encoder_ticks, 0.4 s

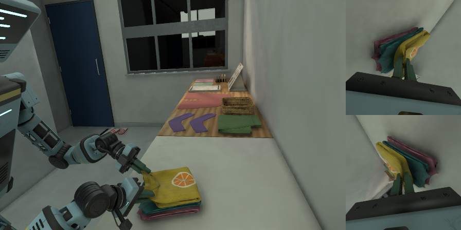R joints 41 15 -27 106 -150 55 -76, 572 -62 84, 67 54 -50, -58 -3 -81, 7. L joints 38 15 -27 109 -156 56 -70, 565 79 85, 72 -48 -50, 58 4 81, 7. Torso joints 446. Base. Camera 606 -664 556, 10 94 -31, 99 -13 -7
2514,2216,1738,3251,340,2678,1179,7,2482,2224,1746,3294,268,2681,1256,7,446,0,0,2048

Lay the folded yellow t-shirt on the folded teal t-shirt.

2500,2218,1734,3242,335,2647,1168,7,2468,2230,1741,3280,269,2640,1241,6,446,0,0,2048
